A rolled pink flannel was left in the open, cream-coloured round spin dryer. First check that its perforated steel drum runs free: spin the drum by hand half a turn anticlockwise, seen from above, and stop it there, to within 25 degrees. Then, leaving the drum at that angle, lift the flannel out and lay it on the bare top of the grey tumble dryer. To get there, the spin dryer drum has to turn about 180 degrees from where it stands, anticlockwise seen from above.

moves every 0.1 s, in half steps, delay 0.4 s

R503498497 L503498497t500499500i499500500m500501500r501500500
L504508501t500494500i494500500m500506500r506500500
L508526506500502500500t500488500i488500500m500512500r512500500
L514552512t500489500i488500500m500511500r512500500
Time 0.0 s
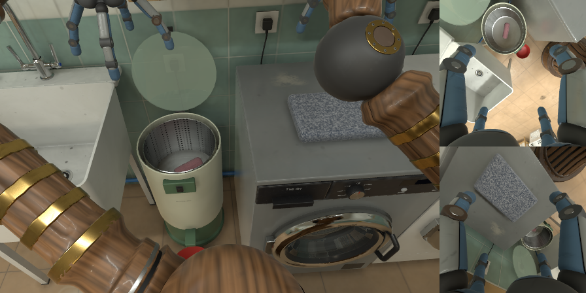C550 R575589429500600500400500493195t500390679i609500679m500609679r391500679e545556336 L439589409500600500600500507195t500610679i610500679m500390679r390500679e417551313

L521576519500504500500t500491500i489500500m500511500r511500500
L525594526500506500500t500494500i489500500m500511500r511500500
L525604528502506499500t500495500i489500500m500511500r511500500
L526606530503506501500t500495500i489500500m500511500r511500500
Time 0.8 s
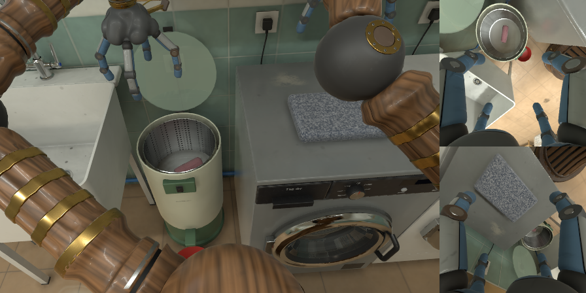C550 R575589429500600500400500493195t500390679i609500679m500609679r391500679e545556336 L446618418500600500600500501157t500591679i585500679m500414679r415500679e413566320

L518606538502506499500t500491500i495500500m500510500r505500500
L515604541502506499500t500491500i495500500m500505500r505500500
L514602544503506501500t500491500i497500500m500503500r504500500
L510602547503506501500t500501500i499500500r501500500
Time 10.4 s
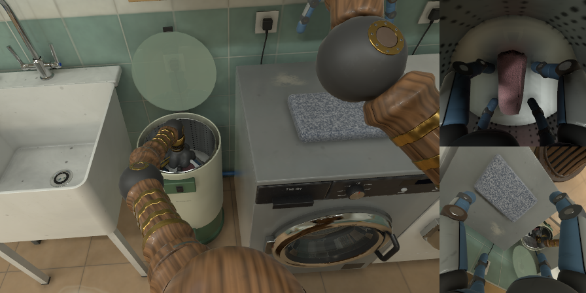C550 R575588428500600500400500493195t500390679i609500679m500609679r391500679e545556336 L450766445501600500400501502112t500566679i562499679m500434679r434500679e447649352

Li499500501
L505518494t500497500i495500500m500503500r502499500
L505502494t500492500i491500500m500509500r508500500
L505486494t500488500i488500500m500512500r512500500
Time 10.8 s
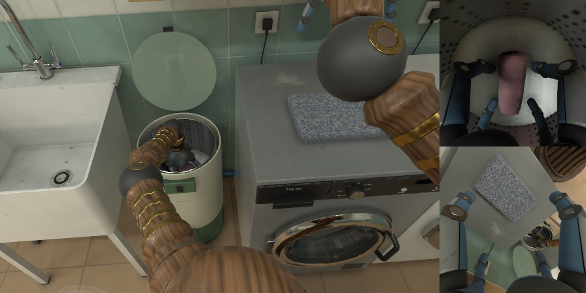C550 R575588428500600500400500493195t500390679i609500679m500609679r391500679e545556336 L449766446500600500401500514112t500566679i562500679m500434679r434499679e447649352

L503484497t500488500i488500500m500512500r512500500
L501486497500500500500t500488500i489500500m500512500r513501500
Lt500490500i495500500m500512500r513501500
Lt500495500i496500500m500505500r506500500
Lt500501500i500501500m501500500r505500500
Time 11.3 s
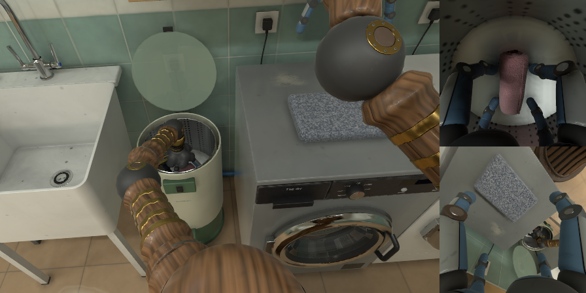C550 R575589429500600500400500493195t500390679i609500679m500609679r391500679e545556336 L449765445500600500401500514094t500556679i553500679m500443679r442499679e444647351

L503494497t500495498i492501498m500507498r506500498
L503482497t500490496i486501495m500514495r513500495
L502468499t500486495i481500493m499519493r517500493
L501444497t500488496i483501494m499516495
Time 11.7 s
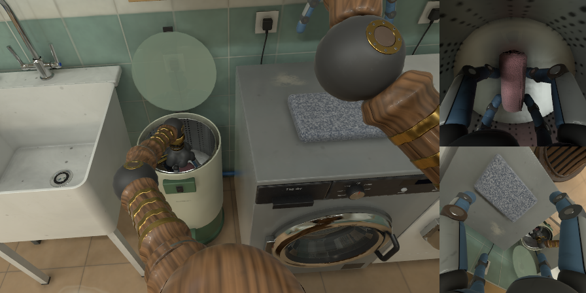C550 R575588428500600500400500493195t500390679i609500679m500609679r391500679e544556336 L449764445500600500401500514076t500547679i546499679m500452679r453500679e444647351

L501422497i485503495m499512496r513498496
L500404500
L502392499t500493498i489503496m498507498r510497497
L503384501500506500500t500495499i491503497m498505499r507498498
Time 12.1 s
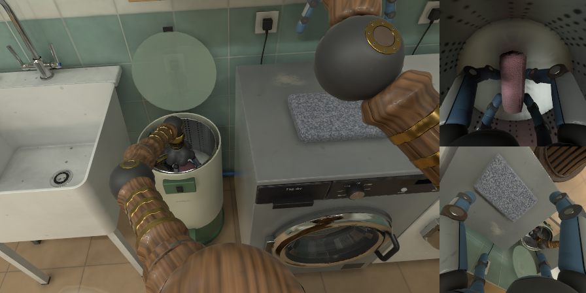C550 R575589429500600500400500493195t500390679i609500679m500609679r391500679e544556336 L450760445500600500401500514065t500543677i541498677m501458677r458502677e440643350

L503384503497514499500t500497499i494502498m499503499r504499499
L504386501497520499500t500499500i497502499m499501500r502500500e488454502
L508386498499526498500t500501500i500501500m499498501r499500500e484452497
L512388490500528500500t500503501i502501501m499496502r497501501
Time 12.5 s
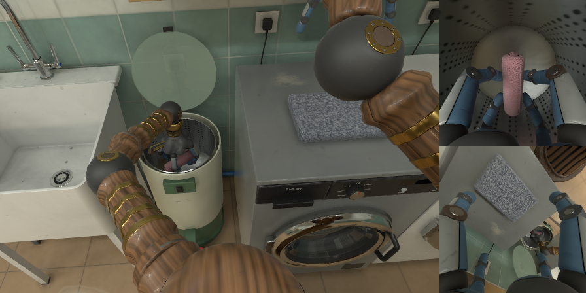C550 R575589429500600500400500493195t500390679i609500679m500609679r391500679e544556336 L450738445500600501401500514059t500540677i538499676m500461676r461500676e430629348

L518388484498530501500t500503501i503501501m500495502r496501501
L530392474497530499500t500499501i500501501m501500501r500500501
L537398465497528499500t500498500i498499500m501502499r502499500
L543404457498528501500m500504499r504499500
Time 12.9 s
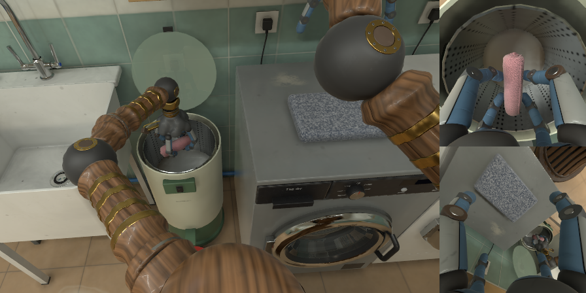C550 R575589429500600500400500493195t500390679i609500679m500609679r391500679e545556336 L451713445500600501405500531061t500541677i538500677m500460677r460500677e425616345

L548408452500528500500i498500499m500502499r502499499
L551410448499528498500t500499500i499501500m499500500r500499500
L549410449497530499500t500500499i500501500
L548414452497530499500t500501500m499499500r499500500
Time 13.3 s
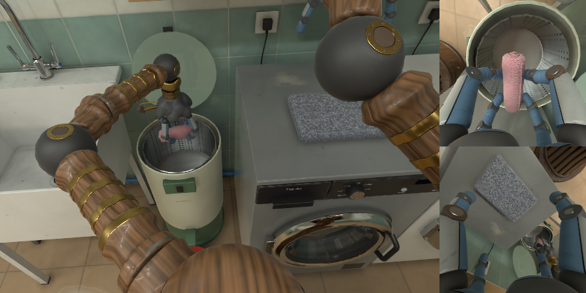C550 R575589429500600500400500493195t500390679i609500679m500609679r391500679e545556336 L456692440500600500413500549065t500542678i540500678m500458678r458501678e421605342

L546418454497528499500i500501500m500499500
L541430462497528499500i501501500r499499500e501476496
L532444469497528499500i500501500
L524460478497522499500t500499500
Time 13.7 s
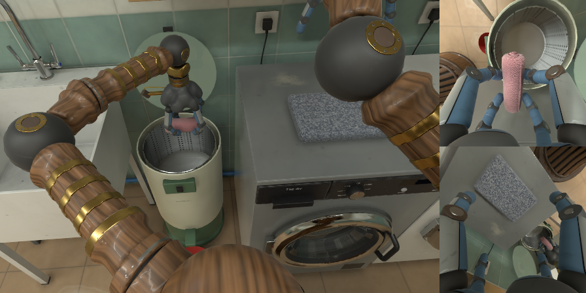C550 R575589428500600500400500493195t500390679i609500679m500609679r391500679e545556336 L468670428499600501428499569065t500542678i540500678m500457678r458500678e417590336

L516472485498516501500i498501500m500501500r501500500
L510486491
Li499501500
L501498497499500498500m499500500r500499500
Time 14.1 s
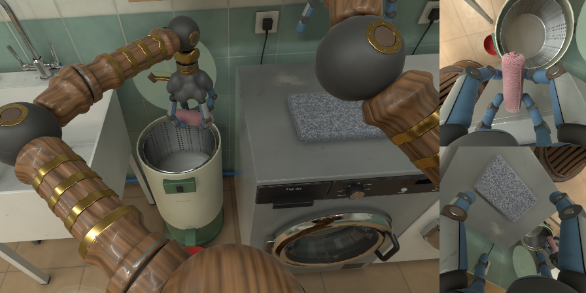C550 R575589429500600500400500493195t500390679i609500679m500609679r391500679e545556336 L475656420500600501444499583067t500543678i541500678m500456678r457500678e416584334

Li500501500
L504496499500502500500r499499500
L517494493500510500500t500501500
L533490485500520500500m500499500
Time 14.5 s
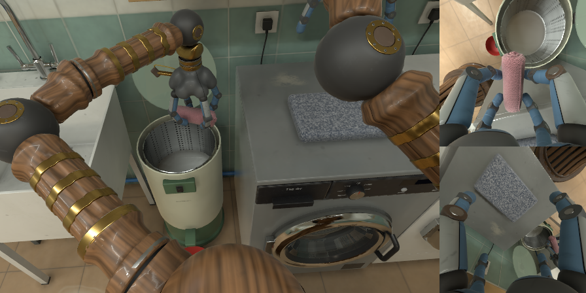C550 R575589429500600500400500493195t500390679i609500679m500609679r391500679e544556336 L477654418500600500448500586067t500543679i541500679m501457678r457500678e416584333

L553484475501532502500
L571478467501542502500t500499500
L589478462500546500500t500498500i498501499m500502500r501499500
L596482460500546500500i497501499r502500500
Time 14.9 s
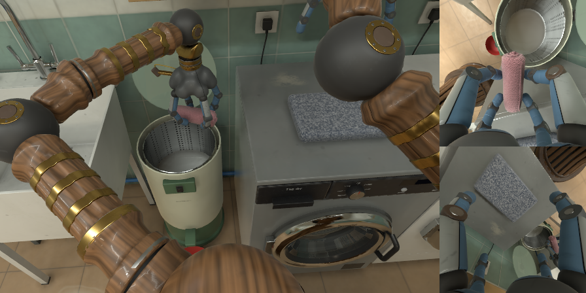C550 R575589429500600500400500493195t500390679i609500679m500609679r391500679e544556336 L479653418501600500453500588067t500544679i541500679m500456678r457500678e417584334

L600488456500546500500i498501499
L601492456499546498500m499501500r501500500
L600496456497546499500i499501500m499500500
L599500454497546499500t500499500i500501500r500499500e545512545
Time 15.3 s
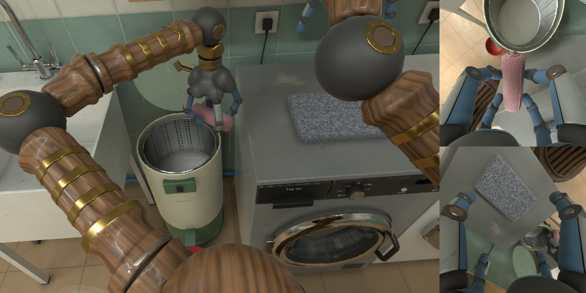C550 R575589428500600500400500493195t500390679i609500679m500609679r391500679e545556336 L496649410500600500484500599068t500543679i541500679m501456679r457500678e422581339

L598504457499546498500e545520545
L590510459500544500500
L570526468500536500500r499500500
L546542479499524498500t500500499
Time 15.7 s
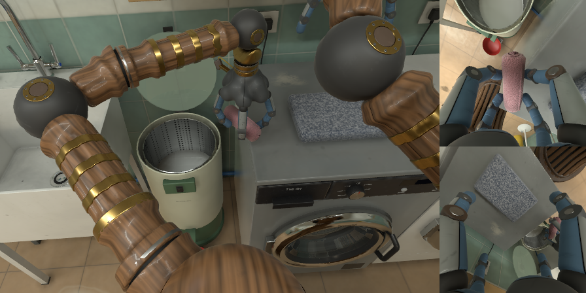C550 R575589429500600500400500493195t500390679i609500679m500609679r391500679e544556336 L517648400499600500520500598067t500543679i541500679m500456679r457500679e431581347

L524544488499512498500
L509536495m500499500
L503524497
L501518497t500498500i498501499m500502499r502500499
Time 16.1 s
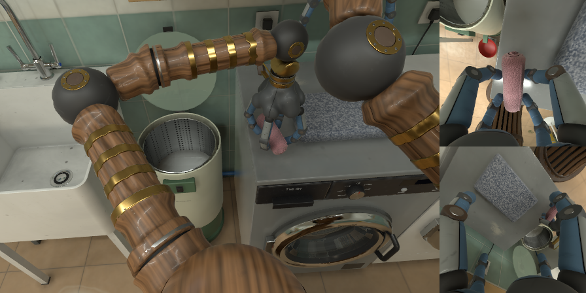C550 R575589429500600500400500493195t500390679i609500679m500609679r391500679e544556336 L534651393499600500547500588068t500543679i542500679m500456679r457500679e438583354

L501510497t500497500i496501499m500504499r504500499
Lm500504499r504500499
Lt500498499
L502498499i498501499m500501500r501500500
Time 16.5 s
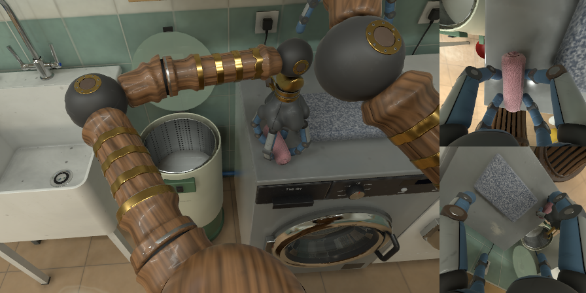C550 R575589429500600500400500493195t500390679i609500679m500609679r391500679e544556336 L537660392500600500552500586069t500544678i542500679m500455679r456500679e440588356

Lt500499500i499501500
Lt500500501i499500500m500501500r500499500
Lt500501500i501500500m500499500r499500500
Lt500501500i501500500
Lt500502500i502500500m500498500r498500500
Lt500503500i503500500m500497500r497500500
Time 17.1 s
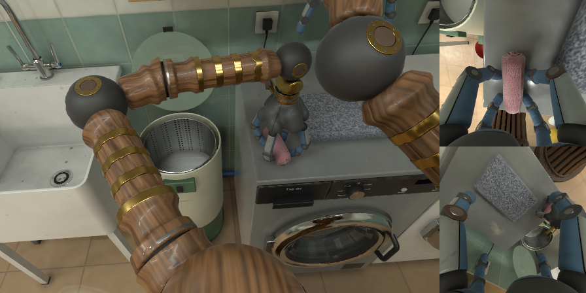C550 R575589429500600500400500493195t500390679i609500679m500609679r391500679e544556336 L537661392500600500552500586068t500544679i542500678m500456679r457500678e440589356

Lt500506500i507500500m500494500r494500500
Lt500511500i512500500m500489500r488500500
Lt500513500i515500500m500487500r486500500
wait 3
L501496497
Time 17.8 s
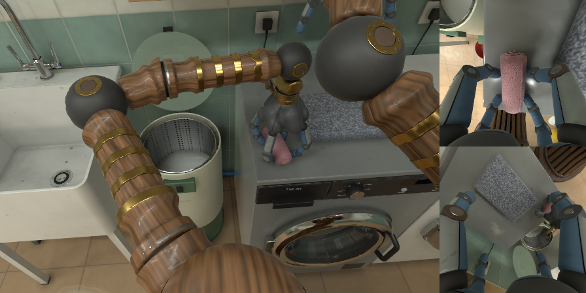C550 R575589429500600500400500493195t500390679i609500679m500609679r391500679e544556336 L537661392500600500552500586085t500553679i551500679m500448679r448500678e439589356

L501482497
L501462497
L497438497
L488420495
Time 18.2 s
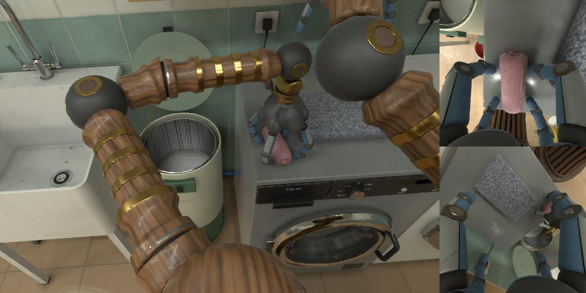C550 R575589429500600500400500493195t500390679i609500679m500609679r391500679e544556336 L537661392500600500552500586099t500560679i560500679m500441679r440500678e439589356

L467418487
L446428481
L442442481e456488461
L448456483
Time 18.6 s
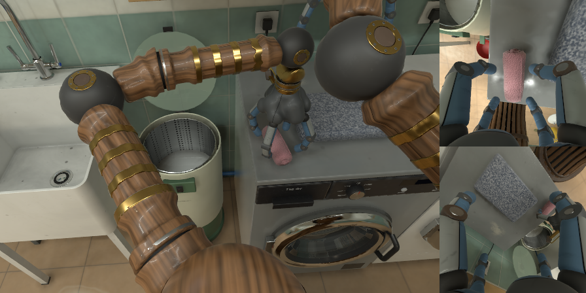C550 R575589429500600500400500493195t500390679i609500679m500609679r391500679e544556336 L536651392500600500552500586100t500560679i560500679m500441679r440500678e439584354

L465470488
L479480492
L492490494
L499496496
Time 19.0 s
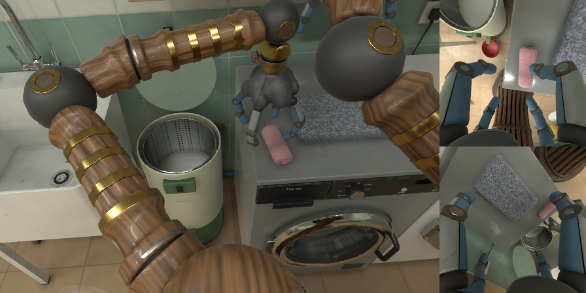C550 R575589428500600500400500493195t500390679i609500679m500609679r391500679e544556336 L523635388501600501552499586100t500560679i560500679m500441679r440500678e429577344

hold
hold
hold
hold
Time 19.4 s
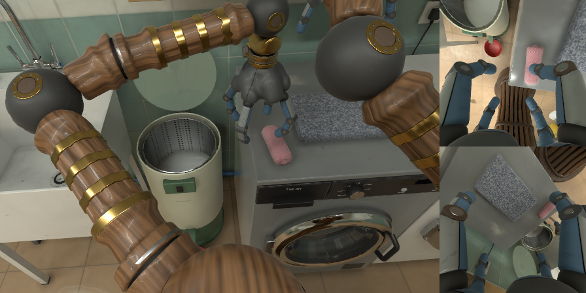C550 R575589429500600500400500493195t500390679i609500679m500609679r391500679e545556336 L520632387500600500552500586100t500560679i560500679m500441679r440500678e427576342

L502500499
hold
hold
L503500497
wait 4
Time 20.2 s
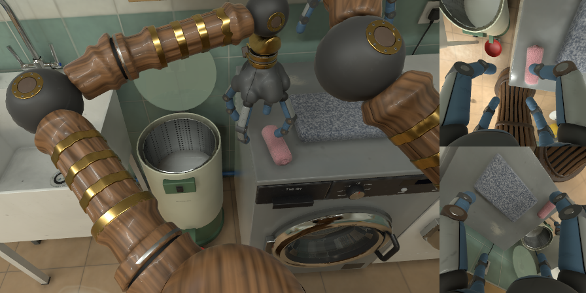C550 R575589429500600500400500493195t500390679i609500679m500609679r391500679e544556336 L519632387500600500552500586100t500560679i560500679m500441679r440500678e427576342

hold
hold
hold
hold
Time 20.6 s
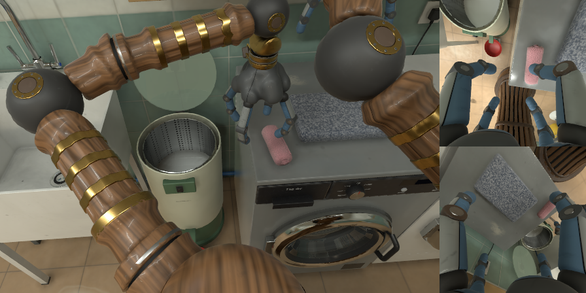C550 R575589429500600500400500493195t500390679i609500679m500609679r391500679e544556336 L520633387500600500552500586100t500560679i560500679m500441679r440500678e427576342

hold
hold
hold
hold
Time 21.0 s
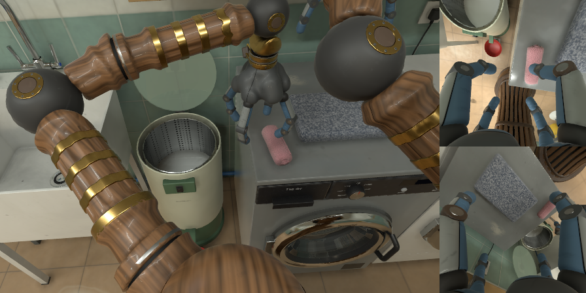C550 R575589429500600500400500493195t500390679i609500679m500609679r391500679e544556336 L520633387500600500552500586100t500560679i560500679m500441679r440500678e427576342

done
